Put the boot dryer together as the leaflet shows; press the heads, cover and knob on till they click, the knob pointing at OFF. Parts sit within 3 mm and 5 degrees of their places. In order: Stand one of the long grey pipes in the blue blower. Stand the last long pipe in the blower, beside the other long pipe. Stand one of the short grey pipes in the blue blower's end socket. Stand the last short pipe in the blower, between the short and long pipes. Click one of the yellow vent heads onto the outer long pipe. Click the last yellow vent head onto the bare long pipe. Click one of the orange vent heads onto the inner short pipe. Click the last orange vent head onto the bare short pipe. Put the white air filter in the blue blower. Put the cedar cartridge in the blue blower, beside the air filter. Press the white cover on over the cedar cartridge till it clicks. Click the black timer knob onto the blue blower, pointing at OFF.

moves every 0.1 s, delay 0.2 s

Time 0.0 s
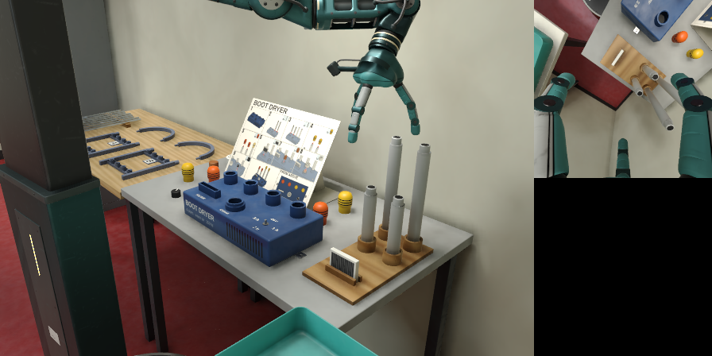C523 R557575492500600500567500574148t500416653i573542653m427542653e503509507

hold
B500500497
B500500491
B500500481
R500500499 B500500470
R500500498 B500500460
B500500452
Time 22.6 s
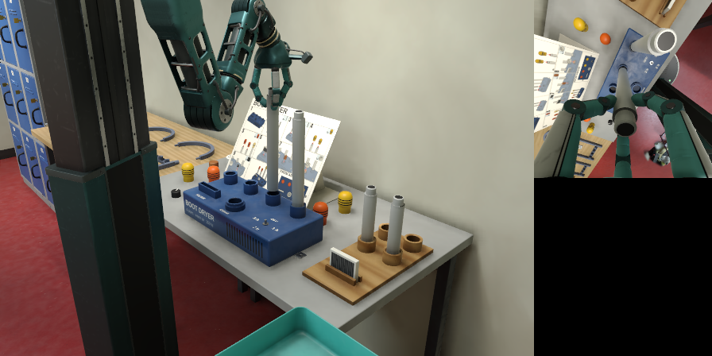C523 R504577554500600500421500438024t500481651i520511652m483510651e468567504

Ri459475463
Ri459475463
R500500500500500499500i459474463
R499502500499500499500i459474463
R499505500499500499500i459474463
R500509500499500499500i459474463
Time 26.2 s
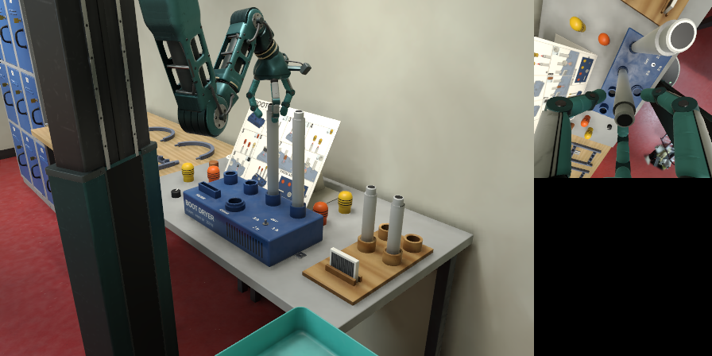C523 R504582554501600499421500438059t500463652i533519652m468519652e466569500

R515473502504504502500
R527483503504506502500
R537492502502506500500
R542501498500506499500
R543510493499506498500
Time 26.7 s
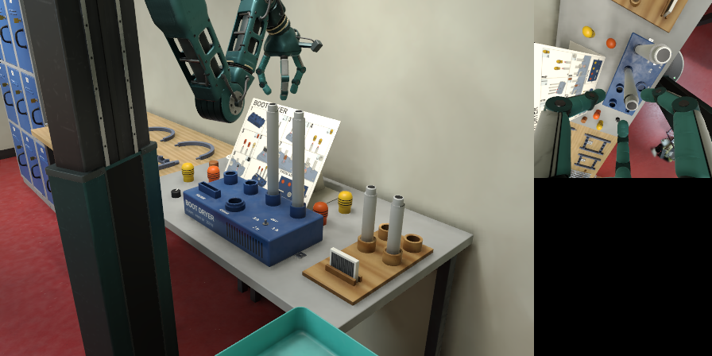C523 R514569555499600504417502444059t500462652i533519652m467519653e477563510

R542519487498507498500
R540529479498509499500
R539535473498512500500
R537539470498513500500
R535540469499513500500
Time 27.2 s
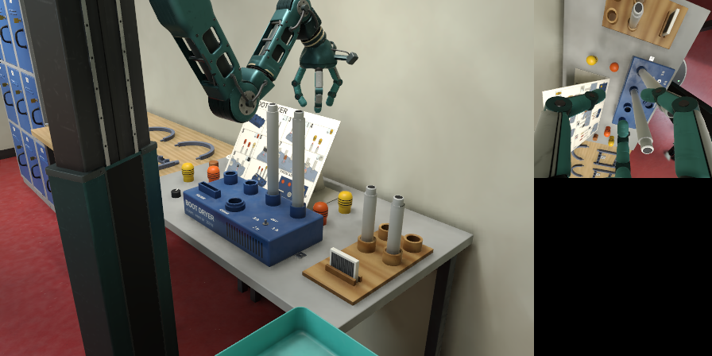C523 R537580547500600501409500458059t500462652i533519652m467519653e482563504

R533541468500513500500
R532541467500513500500
R531542467499512499500
R529539469500511499500
R525534472500509499500
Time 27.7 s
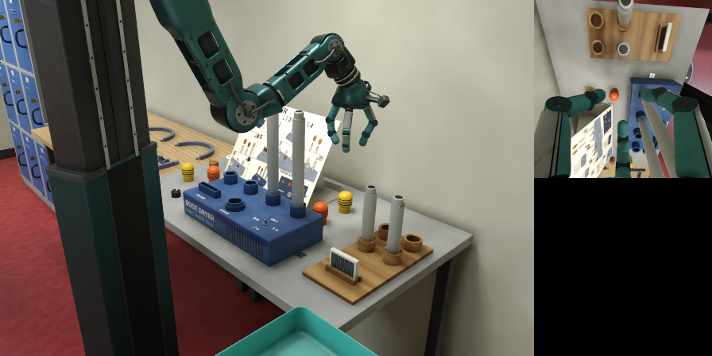C523 R555602530499600499402499480060t500462652i533519652m467519653e484565495

R520527477500507499500
R515519484500506499500
R509512490
R504505495500501499500
hold
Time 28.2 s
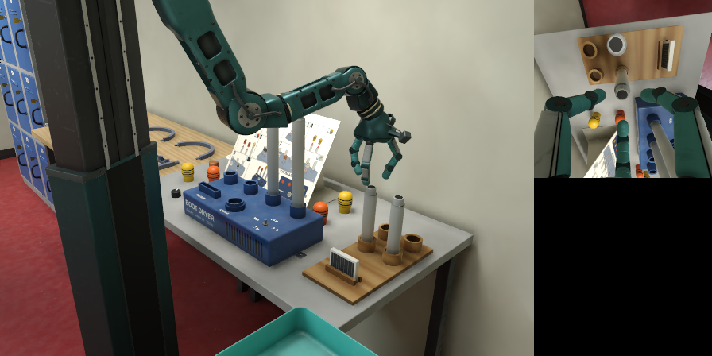C523 R564615519499600500400499493060t500462652i533519652m467519653e487565491

R499500500500500499500
hold
hold
hold
R500511501t500504500i497498500m505497500
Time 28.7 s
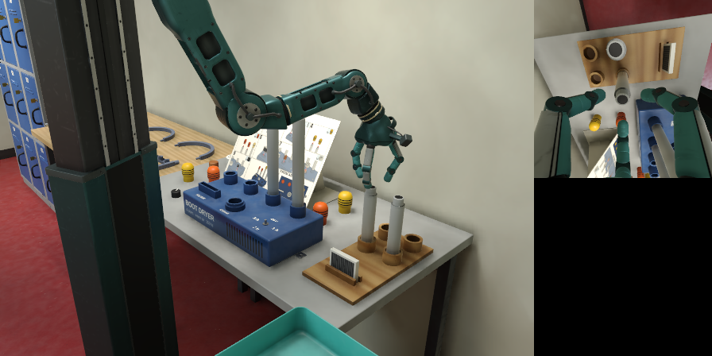C523 R564615518500600500400500493060t500462652i533519652m467519653e487565491

R500522501
R500529501t500504501i497498501
R501529501t500504501i497498501m505497500
R500524501t500505500i496498500
R500517500t500506500i495497500m505497500
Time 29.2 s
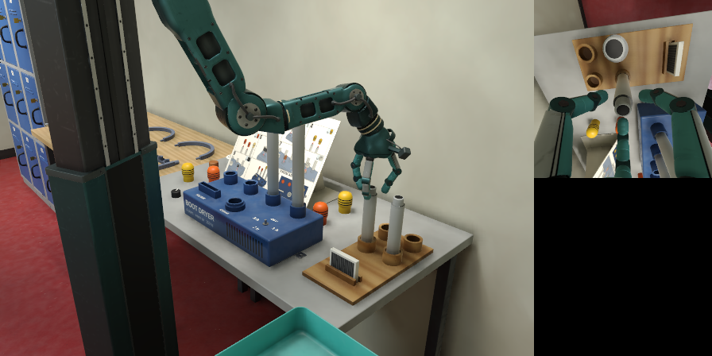C523 R565626519500600500400500493049t500467653i530517653m473516653e487565491

R500509500t500506500i495497500m505497500
R500503500t500506500i496497500m505497500
Rt500506500i495497500m505497500
Rt500506500i495497500m505497500
Rt500506500i495497500m505497500
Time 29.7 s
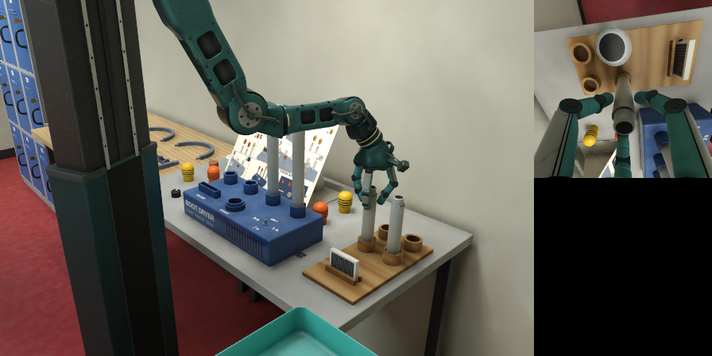C523 R565631519500600500400500493034t500476653i524514653m479512653e487565492

Rt500502499i498499499m502499499
Rt500515492i481489490m519489489
Rt500529483i466480475m534480474
Rt500537475i457475462m542476460
Rt500535476m542476461
R500498500
R500487500i458476464
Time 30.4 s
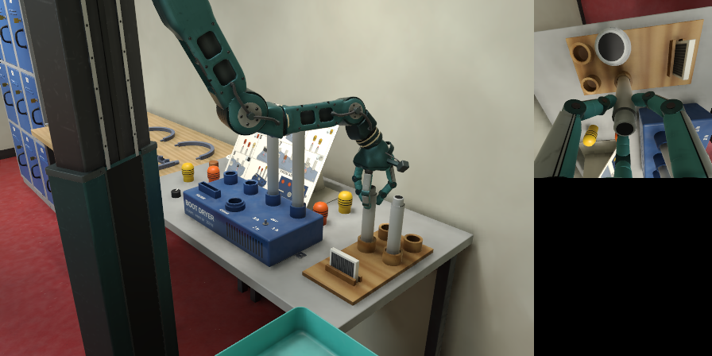C523 R565631519500600500400500493024t500481652i520511652m483510652e487565491

R499477500
R498472503
R494473508499498500500
R486478518499495500500
R478484528499492501500
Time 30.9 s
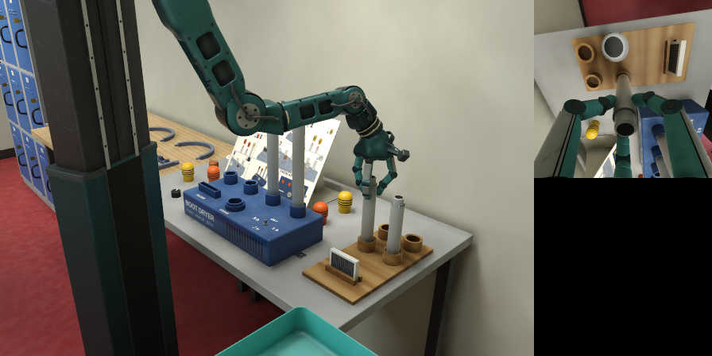C523 R564623519500600500400500493024t500481651i520511652m483510652e486565491

R470487538499489501500
R465488545499487501500
R461488549499486501500
R460488549499485502500
R458489548499484502500
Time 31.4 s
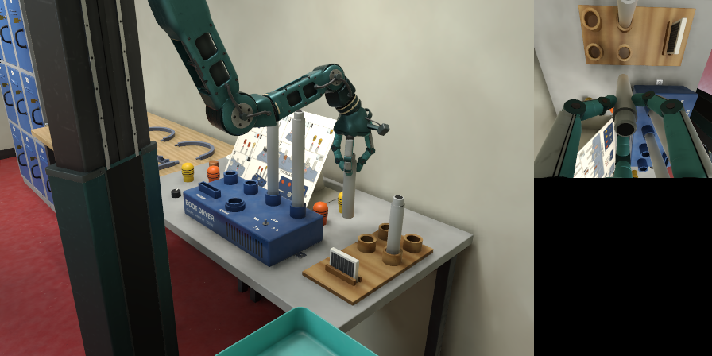C523 R552614536500600498403500477024t500481651i520511652m483510652e481566496

R457489547499484502500
R456490546500484501500
R454490544501483501500
R451491541501483500500
R449491538502483499500
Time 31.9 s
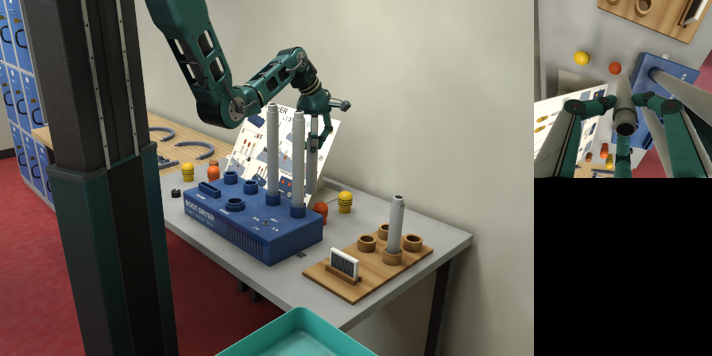C523 R526608564499600496415497447024t500481651i520511652m483510652e473565506

R446492535504484498500
R444493532505485498500
R443494527504486499500
R443495523503487500500
R446498519502489501500t500534477i458477463m542477462
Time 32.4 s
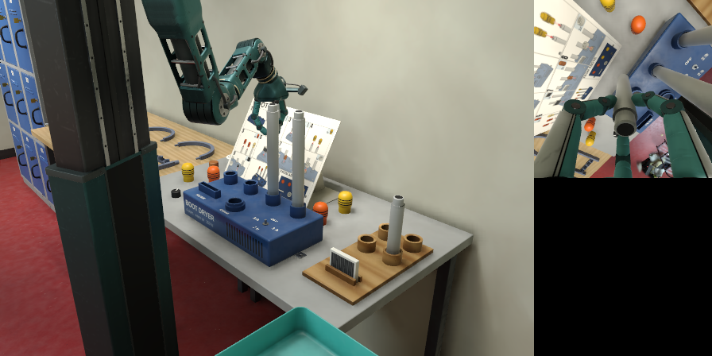C523 R498603584504600501435503424024t500481651i520511652m483510652e463566510

R452500515500492502500
R465502510498496503500
R476504507497499503500
R488503503i458477463m542477461
R496502501i457477463m542477461
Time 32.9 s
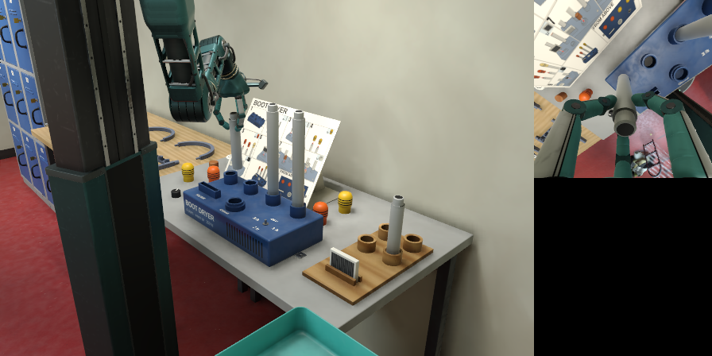C523 R474603592502600502447502415024t500481651i520511651m483510652e457565513

Ri457477463m542477461
Ri457477463m542477461
Ri457477463m542477461
Ri457477463m542477461
Ri457477463m542477461
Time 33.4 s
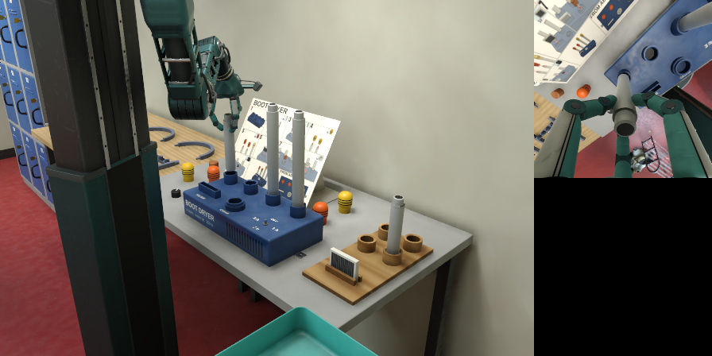C523 R471604593500600500447500415024t500481651i520511651m483510652e457564514

R500502498i457477463m542477461
R499506497i457477463m542477461
R499509498i457477463m542477461
R500510499499500499500i457477463m542477461
R500511500i457477463m542477461
R500512500500500500500i457477463m542477461
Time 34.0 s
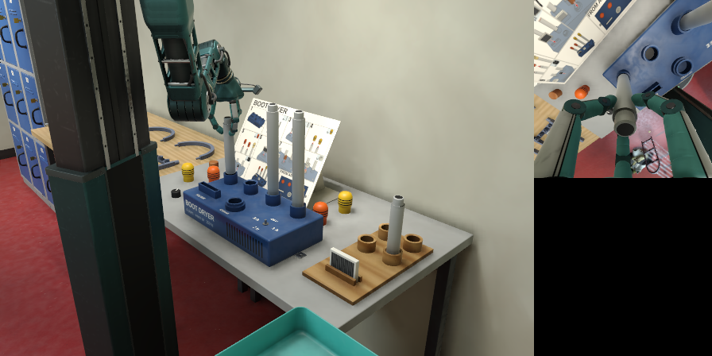C523 R471607592501600500447500415024t500481651i520511652m483510652e456565513

R500516498i457477463m542478462
R500519498i457477464m542478463
R500522498
R500523498
R500523498
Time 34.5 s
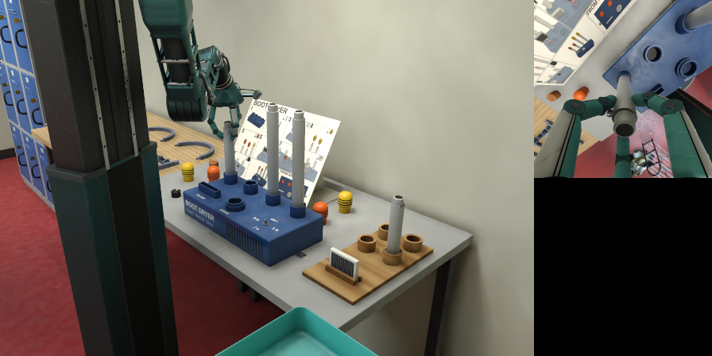C523 R471611592501600501447501415024t500481651i520511651m483510651e456565513

R500522498
R500518497
R500515497
R500511498
R501507498
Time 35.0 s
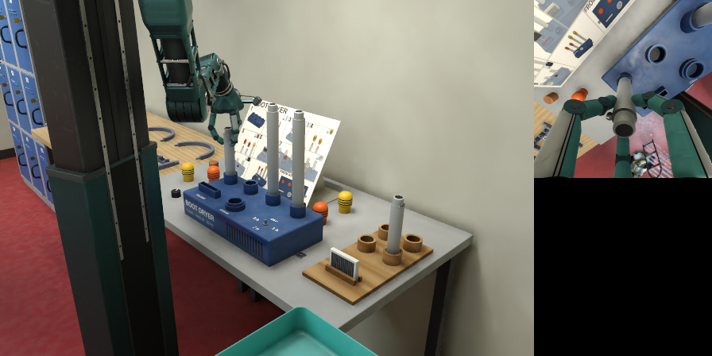C523 R471615592501600501447502415024t500482651i520511651m483510651e456565512

R501504498
R500501498
hold
hold
R500500499t500527484i466480476m534481475
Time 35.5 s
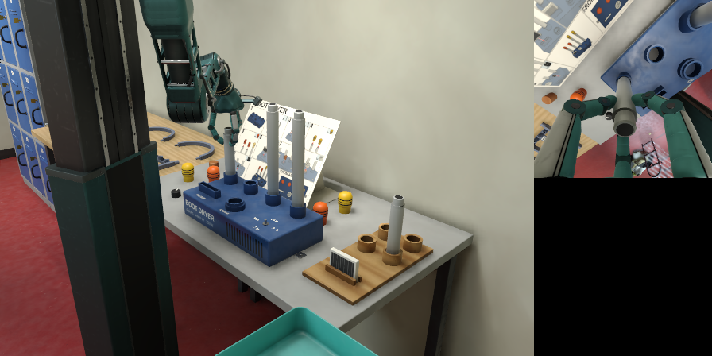C523 R471615592501600500447500415024t500481651i520511651m483510651e456566512

Rt500510496i487492495m513492494
Rt500499500i500500501m500500501
Rt500499500i501500500m499500500
Rt500499499i501500499m499500499
Rt500499499i501501499m499501499
Rt500494500i504502500m495503500
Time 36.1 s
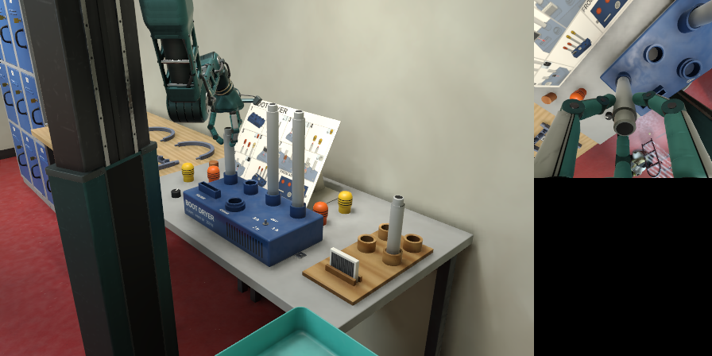C523 R471615592501600500447500415029t500478652i522513652m481511652e456565512

Rt500486500i511506500m488507500
R500494500t500485501i512507501m487508501
R500483500i507504500m491505500
R501472500
R502466500500500502500
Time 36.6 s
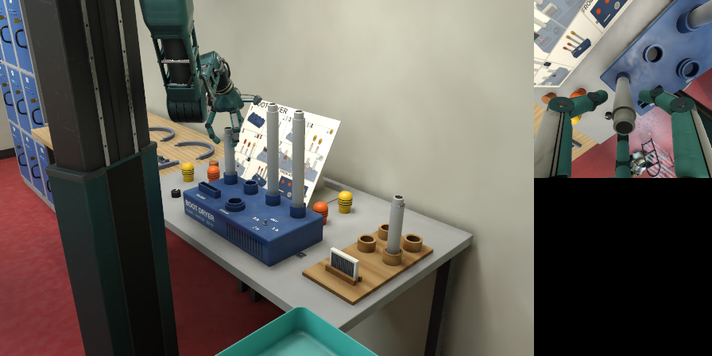C523 R471612592501600500447500415058t500463652i533519652m468518652e456565512

R507467498500499504500
R518474495500500505500
R531483491500501505500
R543489487499503503500
R551495482497505500500
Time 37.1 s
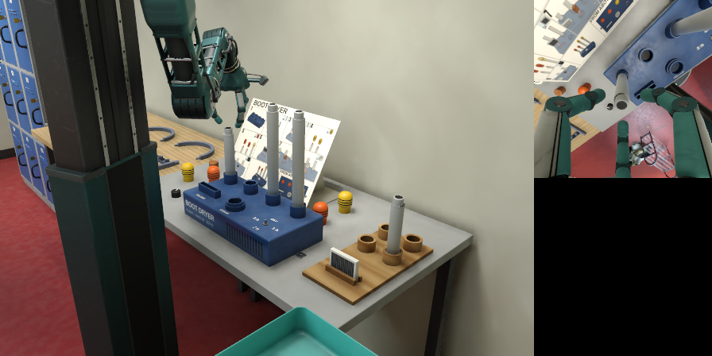C523 R478597590494600500447497415060t500462652i533519652m467519652e461564515

R556500478496506498500
R557504475497508498500
R556507470498511498500
R553508466499514498500
R550509462500516498500
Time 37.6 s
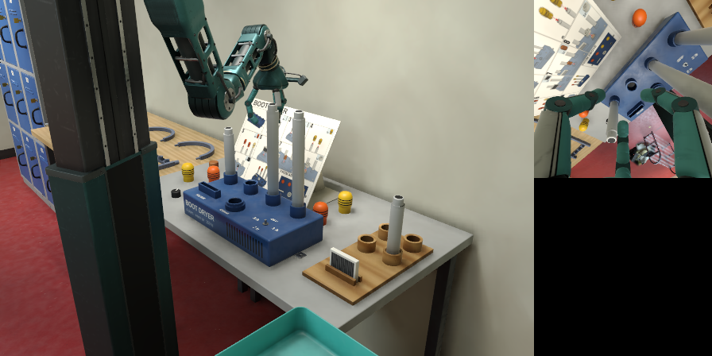C523 R504597579495600497437494422060t500462652i533519652m467519652e469563513

R549509460501517497500
R547510458501518497500
R545510457500518498500
R544510456500519498500
R543511455500519498500
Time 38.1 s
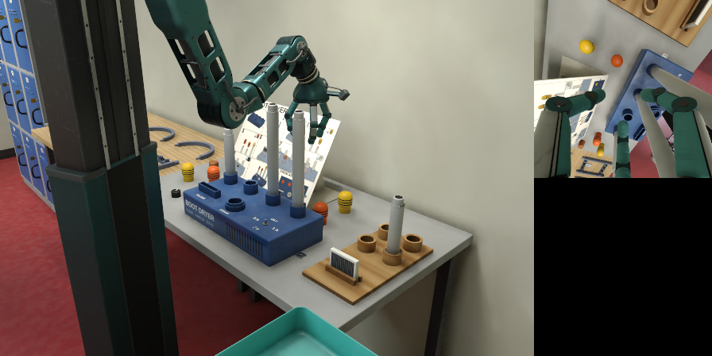C523 R533602555497600499415497448060t500462652i533519652m467519652e477566502

R543511454500519498500
R542511454500518498500
R541511453500518498500
R540511452499518498500
R540512452499518499500
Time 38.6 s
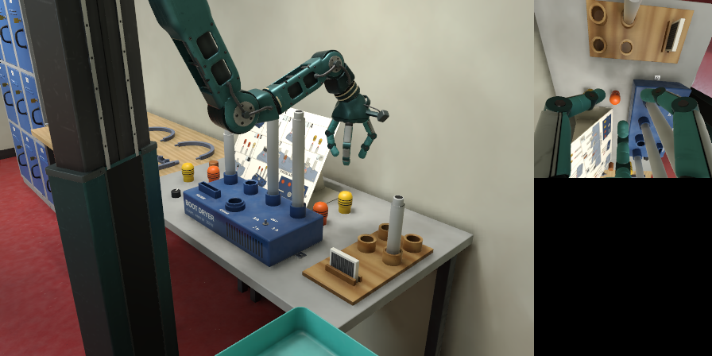C523 R556608531499600500402499480060t500462652i533519652m467519652e484565495

R537511455500516499500
R532511459500514499500
R526509466500512499500
R519507475500509500500
R511505484500505500500
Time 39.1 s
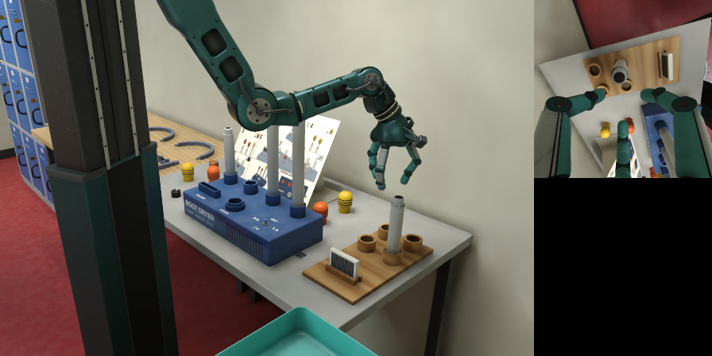C523 R575614508500600500400500509060t500462652i533519652m467519652e494562490

R505502493
hold
hold
hold
hold
